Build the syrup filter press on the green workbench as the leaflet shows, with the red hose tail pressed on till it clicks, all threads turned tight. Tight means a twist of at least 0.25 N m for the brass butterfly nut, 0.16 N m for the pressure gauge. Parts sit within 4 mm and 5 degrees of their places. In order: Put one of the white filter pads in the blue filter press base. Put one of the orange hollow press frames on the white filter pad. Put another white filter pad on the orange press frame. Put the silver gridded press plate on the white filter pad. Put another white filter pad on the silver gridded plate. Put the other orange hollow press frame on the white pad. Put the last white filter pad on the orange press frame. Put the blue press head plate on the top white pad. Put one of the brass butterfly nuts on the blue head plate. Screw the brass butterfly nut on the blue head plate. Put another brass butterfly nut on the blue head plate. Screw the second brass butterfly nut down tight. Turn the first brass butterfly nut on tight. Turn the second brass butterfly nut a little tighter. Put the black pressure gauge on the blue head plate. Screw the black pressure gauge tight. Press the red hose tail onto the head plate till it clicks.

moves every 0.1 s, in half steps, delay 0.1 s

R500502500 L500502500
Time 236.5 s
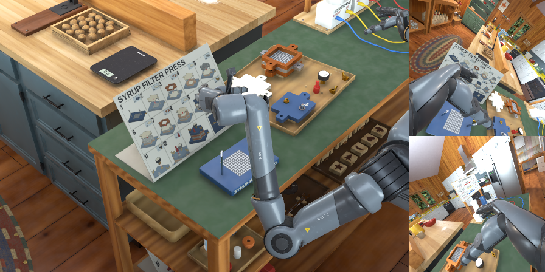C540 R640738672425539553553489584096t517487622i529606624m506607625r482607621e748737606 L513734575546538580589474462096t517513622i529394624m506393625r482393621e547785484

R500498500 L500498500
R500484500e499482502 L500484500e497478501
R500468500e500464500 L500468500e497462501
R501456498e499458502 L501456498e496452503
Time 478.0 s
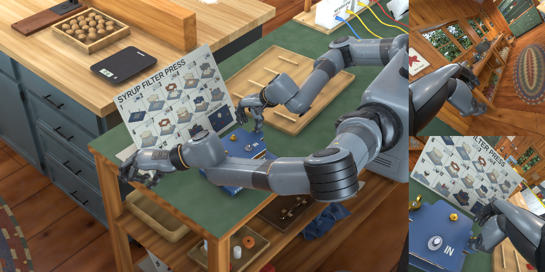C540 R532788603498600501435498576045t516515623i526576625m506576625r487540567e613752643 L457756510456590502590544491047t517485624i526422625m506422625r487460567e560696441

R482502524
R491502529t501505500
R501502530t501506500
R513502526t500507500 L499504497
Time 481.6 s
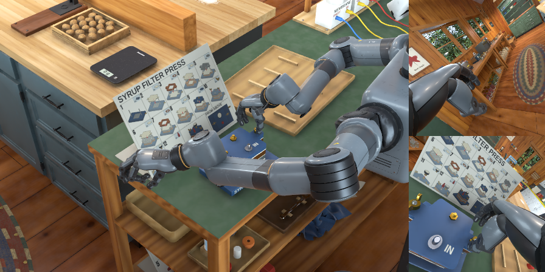C540 R531789603498600501435498576049t515510624i526576625m506576625r487540567e613752643 L457756510456590502590544491047t517485624i526422625m506422625r487460567e560697441

R480502523t504504499
R491502529t503507499
R501502530t502508499
R512502527t500509500
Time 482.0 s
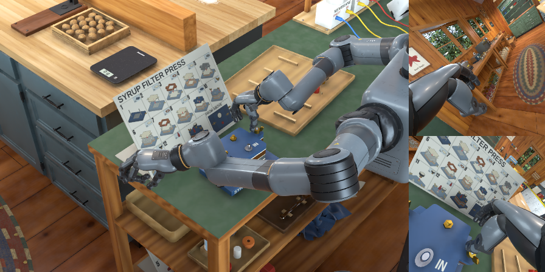C540 R530789608498600501435498576047t520512623i526576625m506576625r487540567e615751645 L457756510456590502590544491047t517485624i526422625m506422625r487460567e560697441

R522502522t498509500
R530502512t497508500
R533504502t496505499e546496528
R533504491501502498500t495501500e536496522
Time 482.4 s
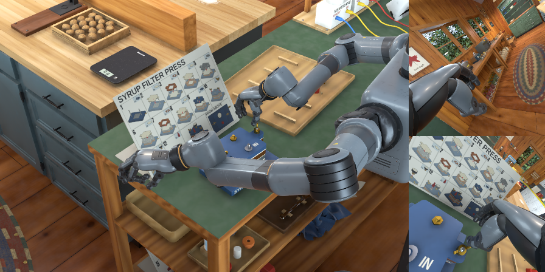C540 R536788612497600501435497576035t519524623i526576625m506576625r487540567e620751648 L457756510456590502590544491047t517485624i526422625m506422625r487460567e560696441

R530504480501506498500t495497500
R521504470501508498500t496495501
R510502465500508500500t497493501
R500504463500506500500t499491501
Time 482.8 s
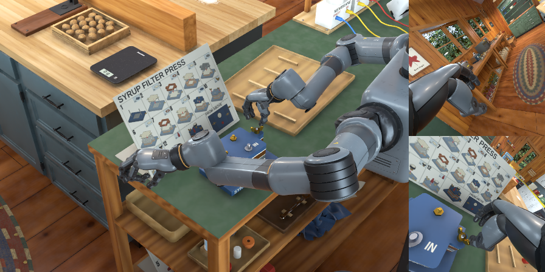C540 R540789607497600501440498580036t514523623i526576625m506576625r487540567e619753646 L457756511456590502590544491047t517485624i526422625m506422625r487460567e560697441

R489504466501506498500t500491501
R479502472499508497500t502491500
R473502478498508499500
R480500487t504496500
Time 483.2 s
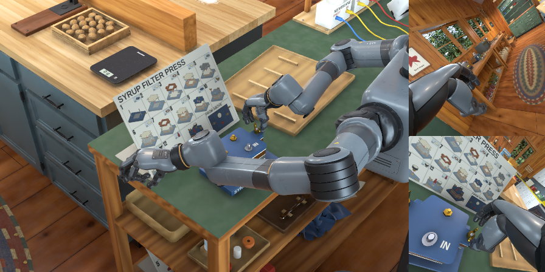C540 R536789602499600501444499583046t514514623i526576625m506576625r487540567e613755641 L457756510456590502590544491047t517485624i526422625m506422625r487460567e560697441

hold
Rt504501500
Rt503503500
R497502498t503504500
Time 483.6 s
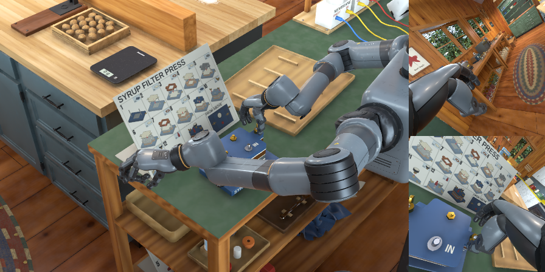C540 R536789602498600501444499583048t517512623i526576625m506576625r487540567e613755641 L457756510456590502590544491047t517485624i526422625m506422625r487460567e560697441

R485502503500504500500t502505500
R473502508500508500500t502506500
R473504515500508500500t501507500
R481502522500508500500t501508500e516488520
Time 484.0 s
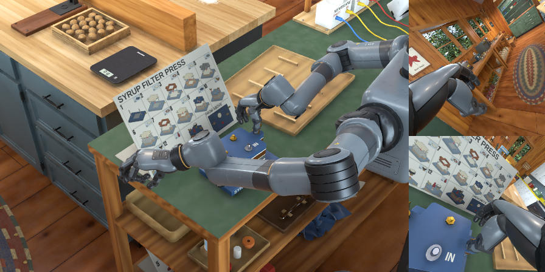C540 R531789604499600501447499585046t518514624i526576625m506576625r487540567e611754640 L457756510456590502590544491047t517485624i526422625m506422625r487460567e560697441

R493502528500508500500t501508500
R503502531500508500500
R514502528501508498500t500507500
R524502523501508498500t499505500
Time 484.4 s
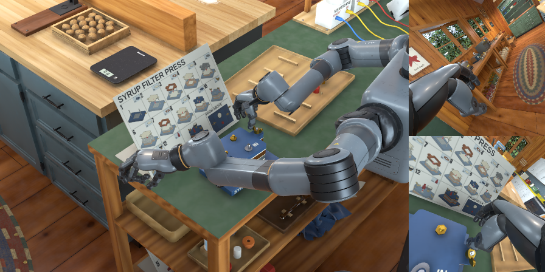C540 R532789611499600501453499588041t520519624i526576625m506576625r487540567e613753642 L457756510456590502590544491047t517485624i526422625m506422625r487460567e560697441

R531502510500506500500t498504499
R534504501500506500500t497501499
R532502488501508498500t496499499
R528502479501508498500t496496500e522490519
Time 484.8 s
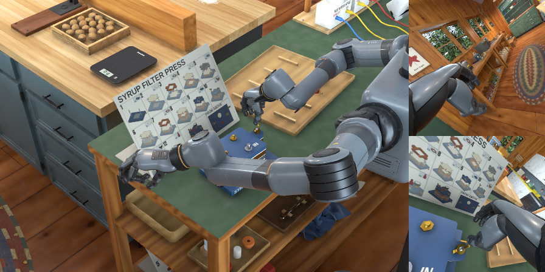C540 R538789612499600501458499591035t519525623i526576625m506576625r487540567e617755644 L457756511456590502590544491047t517485624i526422625m506422625r487460567e560697441

R519504469500506500500t496494501e512476520
R512504466500506500500t497492501e503474515
R502504464499508497500t498491501e494474510
R489502466499508497500t499491501e487470507
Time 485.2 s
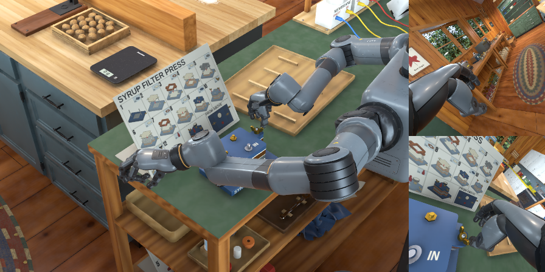C540 R541789606500600500464499593039t514520623i526576625m506576625r487540567e613750644 L457756511456590502590544491047t517485624i526422625m506422625r487460567e560696441

R477502471500506500500t501492500e485466506
R471500482500508500500t502494500e489464508
R470500492498508499500t503496500e492462510
R473502499500508500500e499464513
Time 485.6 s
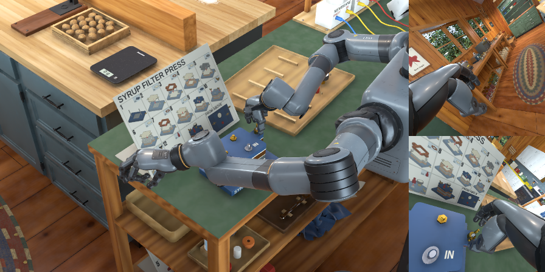C540 R536789604500600500469500595047t514512623i526576625m506576625r487540567e606743641 L457756510456590502590544491047t517485624i526422625m506422625r487460567e560696441

R497506489t504501500e506468517
R519510478t505503500e516472525
R519508483t502504500e520482525
R508502490t500504500
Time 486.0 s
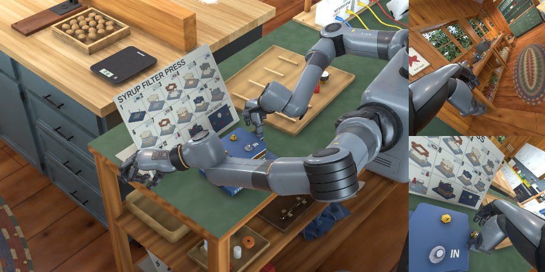C540 R538791601499600501470499595045t518515623i526576625m506576625r487540567e604738641 L457756510456590502590544491047t517485624i526422625m506422625r487460567e560696441

hold
hold
hold
hold
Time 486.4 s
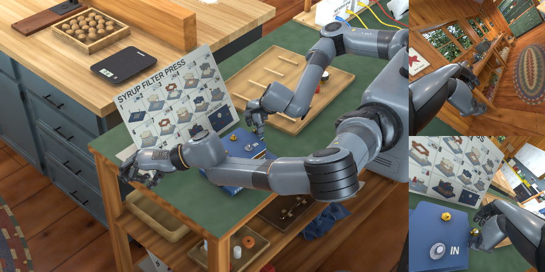C540 R538790601500600501470499595042t517517623i526576625m506576625r487540567e604738641 L457756510456590502590544491047t517485624i526422625m506422625r487460567e560696441

Rt500504500i500496500m500496500
Rt500510499i500495500m500495499r500500499
Rt500501500i500499500m500498500r500501500
Rt500505500i500497500m500497500
R500492496t501516496i499491498m500491498r500500498e520486522
